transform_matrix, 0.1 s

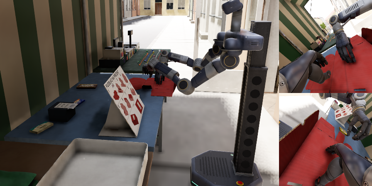R 520 -311 815, 2 3 -100, 14 99 3, 96, tips 15 -12 122, 21 105 125, 4 106 125, -13 107 122, -28 105 102. L 602 -158 905, 17 -44 -88, -31 83 -47, 23, tips 17 -32 123, 21 -70 125, 4 -70 125, -12 -71 122, -28 -72 109. Base. Camera 318 1761 1398, 18 -93 -31, -98 -18 -1
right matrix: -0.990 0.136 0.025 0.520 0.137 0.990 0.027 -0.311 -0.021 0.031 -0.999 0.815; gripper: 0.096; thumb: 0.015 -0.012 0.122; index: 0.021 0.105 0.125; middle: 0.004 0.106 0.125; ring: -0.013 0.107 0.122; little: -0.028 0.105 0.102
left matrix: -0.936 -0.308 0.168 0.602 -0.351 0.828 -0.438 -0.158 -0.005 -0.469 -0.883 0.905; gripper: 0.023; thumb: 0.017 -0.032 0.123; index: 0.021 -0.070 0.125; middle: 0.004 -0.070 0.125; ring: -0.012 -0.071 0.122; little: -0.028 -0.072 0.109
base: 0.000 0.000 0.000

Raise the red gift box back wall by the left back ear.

right matrix: -0.990 0.143 0.001 0.519 0.143 0.990 0.003 -0.311 -0.001 0.003 -1.000 0.796; gripper: 0.088; thumb: 0.016 -0.008 0.124; index: 0.021 0.106 0.124; middle: 0.003 0.105 0.127
left matrix: -0.963 -0.235 0.129 0.601 -0.268 0.852 -0.450 -0.125 -0.004 -0.468 -0.884 0.910; gripper: 0.031; thumb: 0.015 -0.024 0.124; index: 0.021 -0.069 0.125; ring: -0.012 -0.070 0.122; little: -0.027 -0.072 0.109
